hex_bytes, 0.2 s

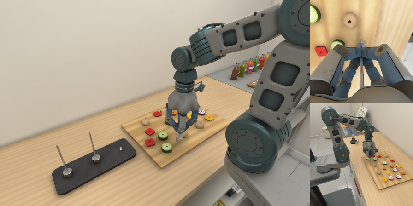R 92 413 506, 0 100 0, -8 0 -100, 0, tips 0 -8 158, 9 0 157, 0 9 158, -9 0 157. Base. Camera 516, 0 52 86, 100 1 0

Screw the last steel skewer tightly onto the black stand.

7FE7FE769800800800FFF80082A7E57CA8007CB8007CA7C28348007CC800800800
